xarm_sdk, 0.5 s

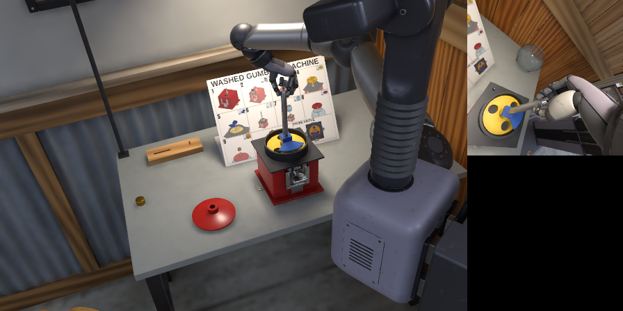R 514 -323 1090, 0 0 -100, -77 -64 0, 10, tips 13 26 104, 20 48 106, 5 49 106, -8 36 47. Base. Camera -158 514 1715, 58 -53 -61, -73 -67 -11
arm.set_servo_cartesian([514.5, -322.8, 1089.7, -179.8, 0.1, -50.5])
arm.set_gripper_position(107)
arm.move_thumb(12.9, 25.7, 104.3)
arm.move_index(20.2, 48.0, 105.5)
arm.move_middle(5.3, 49.0, 106.0)
arm.move_ring(-8.1, 35.8, 46.9)
base.move(0.0, 0.0, 0.0)

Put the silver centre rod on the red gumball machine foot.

arm.set_servo_cartesian([516.2, -319.8, 1091.7, -179.8, 0.3, -11.6])
arm.set_gripper_position(251)
arm.move_thumb(12.8, 21.4, 104.4)
arm.move_index(19.6, 58.4, 104.9)
arm.move_middle(5.5, 58.9, 105.1)
arm.move_ring(-8.1, 33.8, 51.9)
